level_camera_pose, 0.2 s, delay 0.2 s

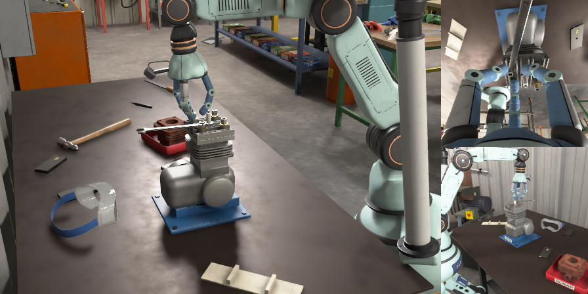R -67 423 1149, 12 99 1, 22 -3 97, 26, tips 0 -21 146, 18 11 146, -18 11 146. Base. Camera 711, 0 41 91, 100 0 0
R483606537512599501522497597026t500500500i500500500m500500500 B500500500

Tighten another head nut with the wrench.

R488606536514599501526496597028t500499501i501501500m499501500
